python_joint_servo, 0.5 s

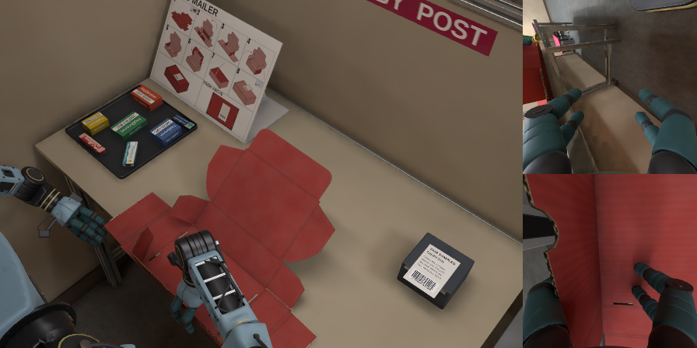R joints 51 36 -83 105 59 -84 72, 366 -99 820, -8 1 -100, 100 -5 -8, 67, tips 19 -44 131, 19 40 131, -19 40 130, -19 -42 131. L joints 4 57 -47 69 144 -51 -136, 365 286 733, 27 -79 -55, 2 57 -82, 76, tips 18 46 131, 19 -46 131, -19 -46 132, -19 46 131. Torso joints 754. Base. Camera 44 -576 1919, 48 44 -76, 67 -74 0
right.servo_j([0.882, 0.625, -1.443, 1.833, 1.035, -1.464, 1.250])
right.gripper.move(0.067)
right.move_thumb(0.019, -0.044, 0.131)
right.move_index(0.019, 0.040, 0.131)
right.move_middle(-0.019, 0.040, 0.130)
right.move_ring(-0.019, -0.042, 0.131)
left.servo_j([0.072, 1.001, -0.815, 1.213, 2.514, -0.882, -2.382])
left.gripper.move(0.076)
left.move_thumb(0.018, 0.046, 0.131)
left.move_index(0.019, -0.046, 0.131)
left.move_middle(-0.019, -0.046, 0.132)
left.move_ring(-0.019, 0.046, 0.131)
torso.move(0.754)
base.move(0.000, 0.000, 0.000)

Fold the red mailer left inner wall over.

right.servo_j([0.878, 0.607, -1.443, 1.780, 1.055, -1.454, 1.214])
right.gripper.move(0.043)
right.move_thumb(0.019, -0.032, 0.130)
right.move_index(0.019, 0.025, 0.130)
right.move_middle(-0.019, 0.026, 0.130)
right.move_ring(-0.019, -0.026, 0.130)
left.servo_j([0.059, 0.984, -0.805, 1.254, 2.479, -0.839, -2.350])
left.move_index(0.019, -0.045, 0.131)
torso.move(0.753)
